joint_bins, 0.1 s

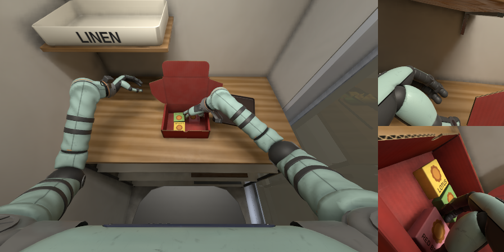R joints 44 23 -36 85 80 -77 -31, 515 -27 847, 28 0 -96, 0 100 0, 66, tips 13 0 104, 18 79 106, 3 79 105. L joints 26 30 3 102 74 -73 68, 570 218 1000, 21 -79 -57, -97 -25 0, 32, tips 13 -17 104, 18 -61 105, 3 -61 105. Torso joints 275. Base. Head 0 52. Camera 115 1 1389, 54 0 -84, 0 -100 0

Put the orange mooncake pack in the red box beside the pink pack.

130 131 128 134 131 123 135 212 128 128 128 128 128 128 128 128 128 128 128 128 128 128 128 128 101 128 128 128 128 128 128 128 128 128 128 128 128 128 128 128
